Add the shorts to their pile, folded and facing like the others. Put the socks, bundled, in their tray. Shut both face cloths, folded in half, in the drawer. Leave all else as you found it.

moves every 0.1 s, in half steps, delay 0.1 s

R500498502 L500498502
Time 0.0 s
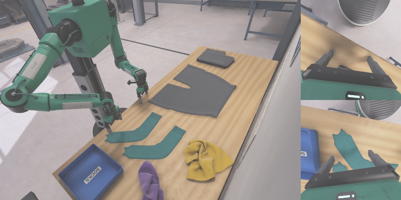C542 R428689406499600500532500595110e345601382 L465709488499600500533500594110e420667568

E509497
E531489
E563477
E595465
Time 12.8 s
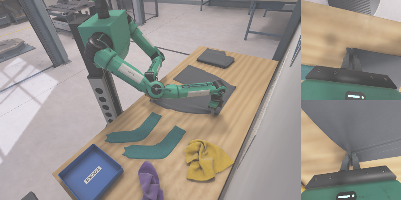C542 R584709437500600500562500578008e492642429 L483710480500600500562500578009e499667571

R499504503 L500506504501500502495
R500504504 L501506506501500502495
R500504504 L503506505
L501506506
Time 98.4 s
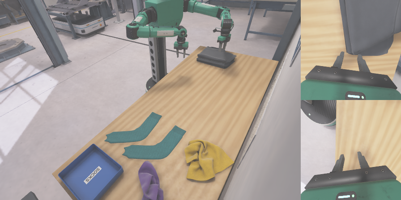C542 R547673570500600500594500465043e455604560 L637673583500600500582500557044e659622673

B505473504
B506469504
B507465505
B508461506
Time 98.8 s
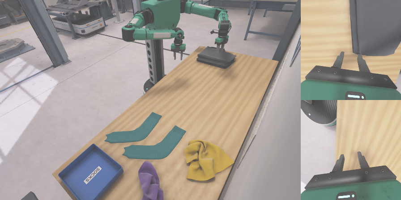C542 R539673560500600500594500467043e448604549 L629673575500600500582500558044e650622665

B509457507
B510453507
B510449508
B511446508
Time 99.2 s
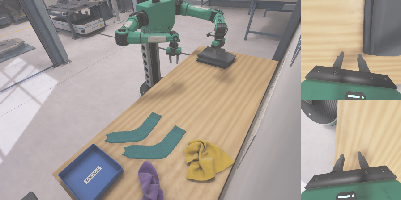C542 R528673545500600500595500469043e437604533 L618673562500600500580500560044e636622653

B511444508
B512441509
B513439510
B513436510
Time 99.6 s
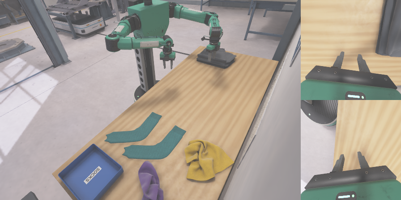C542 R513673524500600500596500472043e423604511 L601673543500600500578500562044e620622637

B513434510
B514432510
B514431510
B514430511
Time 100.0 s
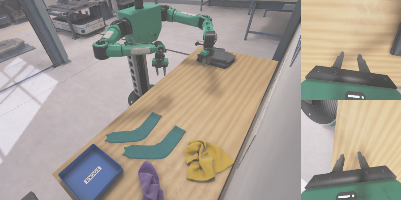C542 R499673504500600500597500475043e408604486 L587673526500600500577500564044e601622618

B515429511
B515428511
B515428511
B515428511
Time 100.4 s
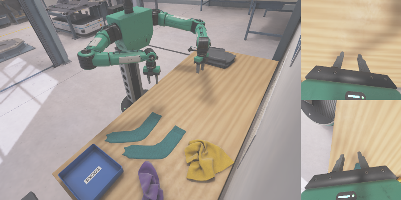C542 R484673480500600500598500478043e394604459 L571673505500600500574500567044e582622598

B515428511
B514428510
B514429510
B514430511
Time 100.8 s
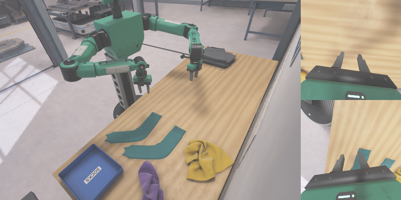C542 R469673455500600500598500481043e380604431 L555673483500600500572500569044e563622576

B514432511
B514434510
B513436509
B513437509
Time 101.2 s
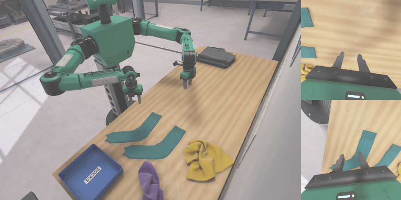C542 R456673432500600500599500484043e368604405 L542673462500600500570500572044e546622556

B512440509
B512443509
B511446509
B510449508
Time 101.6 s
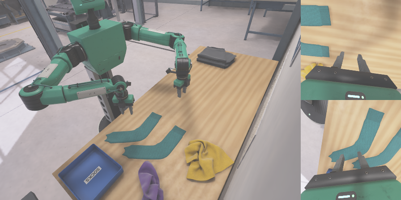C542 R445673409500600500599500487043e358604382 L529673442500600500567500574044e532622538

B509453507
B509456506
B509459506
B508463506
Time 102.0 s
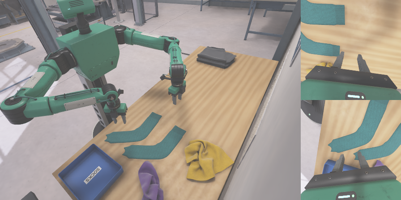C542 R438673395500600500599500489043e351604364 L522673430500600500566500575044e522622523

B506468505
B505472504
B505476504
B504481503
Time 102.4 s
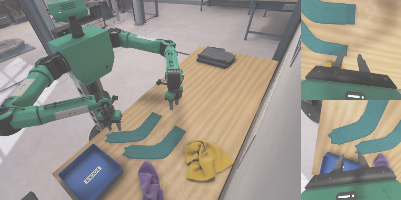C542 R433673385500600500600500490043e347604353 L517673421500600500565500576044e516622514

B503485502
B502489502
B501494501
hold
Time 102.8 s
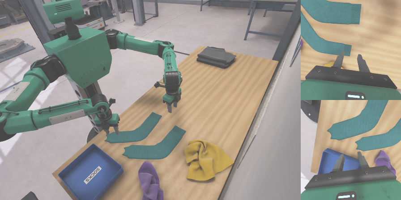C542 R431673381500600500600500491043e345604348 L515673417500600500565500576044e513622510

hold
hold
hold
hold
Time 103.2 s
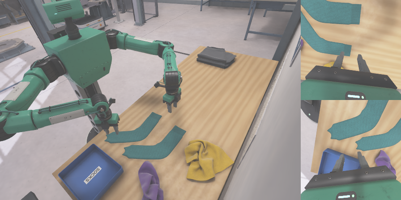C542 R431673381500600500600500491043e345604348 L515673417500600500565500576044e513622510

hold
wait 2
E513498
E537494
E560490
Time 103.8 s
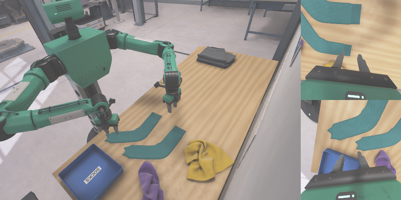C542 R431673381500600500600500491043e345604348 L515673417500600500565500576044e513622510

E566489
E550491
hold
hold
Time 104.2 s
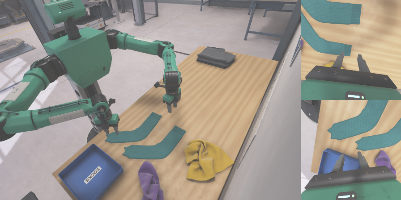C542 R431673381500600500600500491043e345604348 L515673417500600500565500576044e513622510

hold
hold
hold
hold
R521534494 L507536488
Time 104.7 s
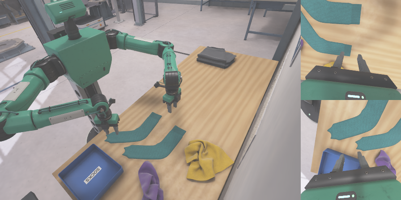C542 R431673381500600500600500491043e345604348 L515673417500600500565500576044e513622510

R541572486 L515574472500498500500
R550586480 L520590465500496500500
R550584480e555536509 L520586465
R549584482499502499500 L518584469499498499500e470532457
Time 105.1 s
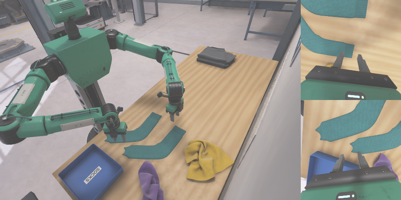C542 R442690377500600501600500491043e355612350 L519691410500600501563500577044e508630503

R543578484 L515580472
R527556491 L509558483
R509536497 L502536496
R499524501 L500522503
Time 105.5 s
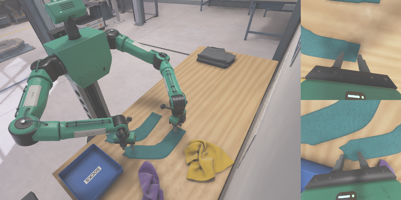C542 R448704374500600500599500490043e362618352 L521704406500600500563500578044e503635497

R497522503 L498522504
R500522503 L499524501
R501522501 L500522500
R500514500 L499512501
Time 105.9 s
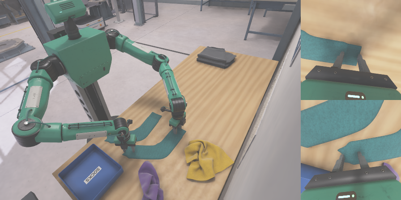C542 R448709375500600500600500490043e363621352 L521710406500600500563500578044e502638496

L499502501500500500497
R499500501500500500497 L500502503500498500508
hold
L499500501499500501500
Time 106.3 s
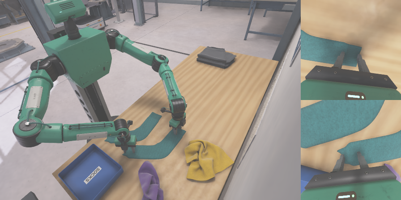C542 R448709374500600500600500490040e363621352 L521710406500600500562500578042e502638496

hold
L500500503500500500500
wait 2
R499502501 L500502503
R499504501499500501495 L499504501500500500493
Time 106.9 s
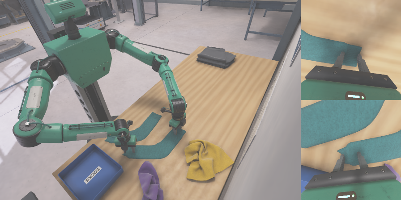C542 R448709374501600500600500490040e363621352 L521710406500600500563500578042e502638496

R501504501
R501504501500500500492 L497502500500500500494
R504504502 L496502498
R504504502500500500495 L496502498499500501494
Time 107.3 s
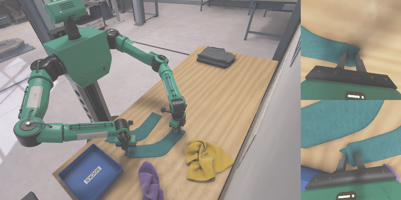C542 R448709374500600500600500490028e364621352 L521710405500600500563500578029e502638495

L494502497
R501504501500500500493 L496502498500500500494
R504504502 L496502498
R503504500501500501494 L496502498500500500493
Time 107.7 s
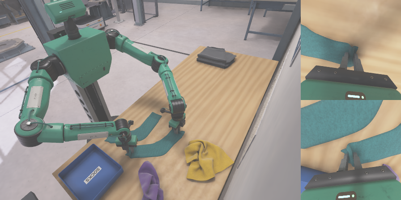C542 R449709374501600500600499490017e364622353 L520710405500600500563500578017e501638494

R503504500 L496502498
R503504500499500501496 L496502498500500500497
R504504502 L494502497
R504504502 L496502498
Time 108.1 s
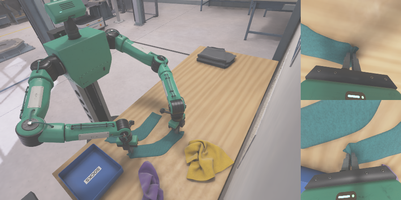C542 R450709374500600500600500490005e366622353 L520710404500600500563500578007e501638494

R504504502 L496502498
R504504502500500500495 L494502497
hold
hold
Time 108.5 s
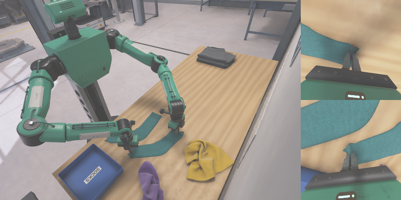C542 R451709374500600500600500490003e366622353 L519710403501600500563499578007e500638493

hold
R501488501 L497488503
R500472503 L497472503
R498460504 L498460504499500501495
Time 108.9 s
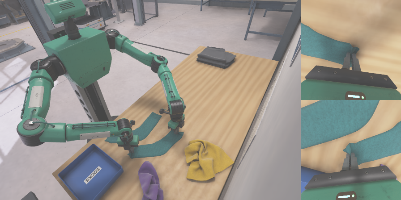C542 R451707374500600500599500490003e366621353 L519708403500600500563500578007e501638494

R496456504 L497456506e510478505
R496452507499500493500e486476494 L497452508494498503500e517476515
R495448510499498487500e475472491 L495448510490498507500
R495444510499498484500 L494444511488500511500
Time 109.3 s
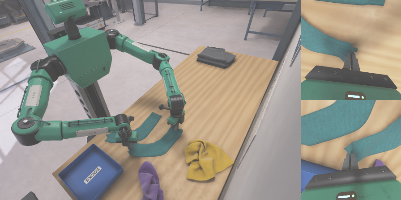C542 R451698375504600499599496490003e362615351 L518699404499600497562503578003e505633498

R493444510499498484500 L493444512488500511500
R490448510499498487500 L490448512488498508500
R486452511499498487500 L484454515488498508500
R480462511499496490500 L474462516491496508500
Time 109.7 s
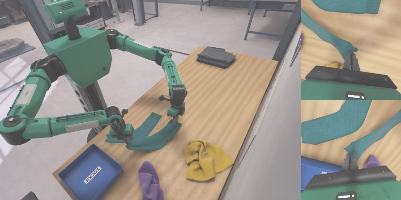C542 R449687377515599499599485492003e353611349 L516687406492599488561515578003e510631506

R473470509500494492500 L465470519494494505500
R466478507500494494500 L457480521496496504500
R460484507500494494500 L451484521496496504500
R460486507500494494500 L451484521496494504500
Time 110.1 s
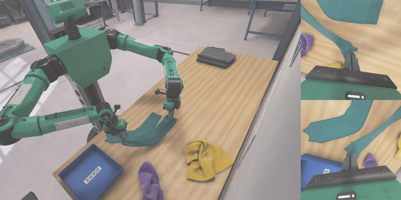C542 R441680379521598499598479497003e343610348 L507681411488598483557521580003e512632513

R460486507500494494500e458490499 L450484520496494504500e506500521
R460484507499492496500 L451486521496494504500
R463484507499492496500 L454486521496496504500
R479490506 L471490513497498503500
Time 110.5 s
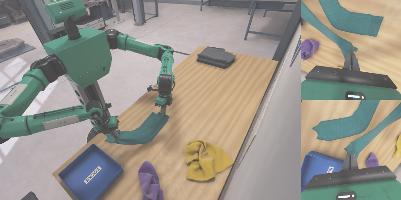C542 R434678380525597500597475501003e333608348 L497679414487597479553524581003e513633519

hold
L501500501499500501500
hold
hold
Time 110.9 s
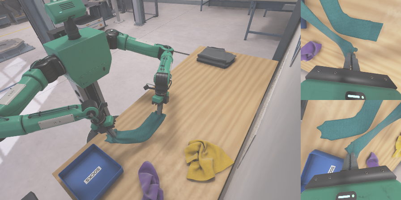C542 R432677380525597501597475502003e332608348 L495678415486597478552526581003e513633519

L497498503
hold
hold
hold
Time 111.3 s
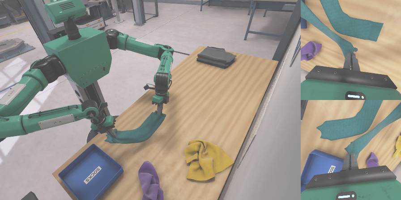C542 R432677380525597501597475502003e332608348 L495678415486597478553526581003e513633519

hold
hold
hold
R498500504 L498500504
R493512512500500497500 L493512512
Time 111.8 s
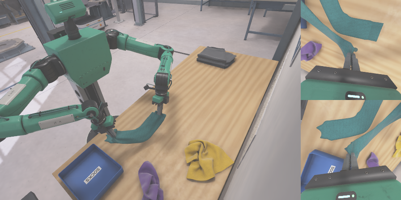C542 R432677380525597501597475502003e332608348 L495678415486597478553526581003e513633519

R488526522 L488526522499500501500
R485532528500500497500 L486532526
R485534528500500497500 L488532528497500503500
R485534528500500497500 L485534528
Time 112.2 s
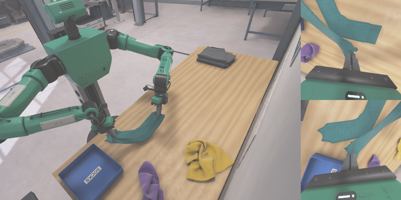C542 R430683384527596501596473502003e331612349 L493684419485596477552527581003e513638525

R483534529499500496500 L485534528496498501500
R483534529500500494500 L485536528496498501500
R483534529500500494500 L485536531496500504500
R483534529e504516502 L483534529496502504500
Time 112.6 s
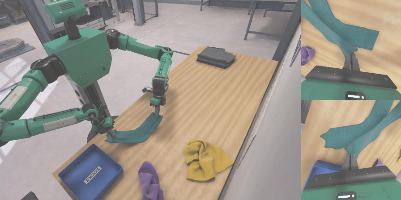C542 R426692391531595501595469502003e329617349 L489693426483595474551531580003e513643532

R483534529500500497500 L486534529496500501500
R485534528 L485532528496500501500
R486532526500500497500 L485532525497500503500e496512528
R488528522 L488528522496500504500
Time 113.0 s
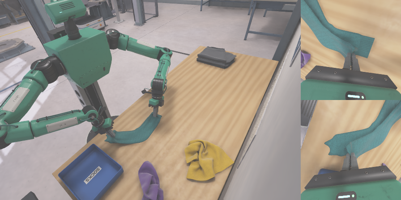C542 R423700397532595501595468502003e329621350 L486701432482594472551534579003e512646539

R490524518500500497500 L491524520
R491520517 L490522518496500501500
R491518517500500497500 L490518515496500501500
R494510511 L495510510
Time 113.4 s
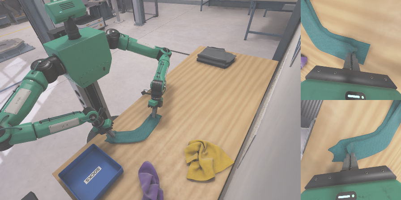C542 R421705400534594501594466502003e329625350 L484706435480593469550537578003e511649544

L498502504499500501500
hold
hold
hold
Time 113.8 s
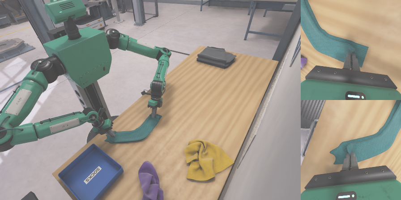C542 R421706401534594501594466502003e329625350 L484706436480593468550538578003e510649545

hold
R499500499
hold
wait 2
R496496507 L496498507
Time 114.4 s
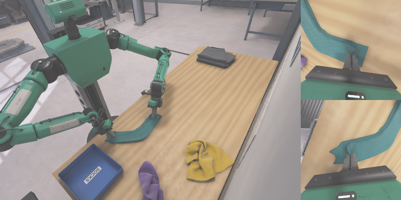C542 R420706401534594501594466502003e329625350 L484706436480593468550538578003e510649545

R494496511500500500510 L493498512500500500510
R493494510500500500509 L495496513500500500509
R493492504500500500511 L500492508500500500519
R494492500 L503492506
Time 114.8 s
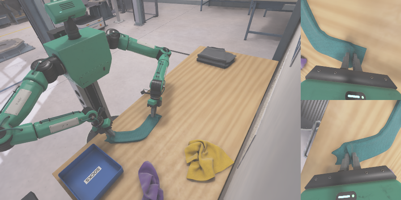C542 R419705402534594501594466502015e328625350 L483706438480593468550538578013e511649546

R494494500500498500521 L504492507500500500523
R493494501 L504492507
R491490503499500501500 L503490509
R489480502500500506500 L502480511503500497500
